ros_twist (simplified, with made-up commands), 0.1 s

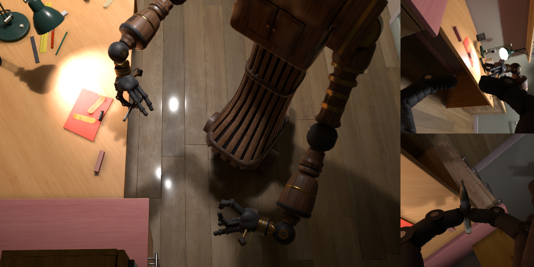R 504 -336 107, 34 48 -81, -22 87 43, 5, tips 0 -13 129, 23 78 145, 0 9 130, -23 84 143. L 652 183 176, 25 -95 -18, -33 -26 91, 23, tips 0 22 128, 23 -101 131, 0 -19 130, -23 -101 131. Camera 1036 270 1579, -37 -20 -91, -59 80 7

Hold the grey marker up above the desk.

right_twist: {linear: {x: 0.088, y: 0.190, z: 0.127}, angular: {x: 0.79, y: 0.54, z: -0.55}}
right_gripper: {position: 0.000}
right_thumb: {thumb_x: 0.000, thumb_y: 0.015, thumb_z: -0.015}
right_index: {index_x: 0.000, index_y: 0.000, index_z: 0.000}
right_middle: {middle_x: 0.000, middle_y: -0.025, middle_z: -0.025}
right_ring: {ring_x: 0.000, ring_y: 0.000, ring_z: 0.000}
left_twist: {linear: {x: -0.014, y: -0.209, z: -0.001}, angular: {x: -0.37, y: 0.89, z: -0.01}}
left_gripper: {position: 0.026}
left_thumb: {thumb_x: 0.000, thumb_y: 0.000, thumb_z: 0.000}
left_index: {index_x: 0.000, index_y: 0.000, index_z: 0.000}
left_middle: {middle_x: 0.000, middle_y: 0.000, middle_z: 0.000}
left_ring: {ring_x: 0.000, ring_y: 0.000, ring_z: 0.000}
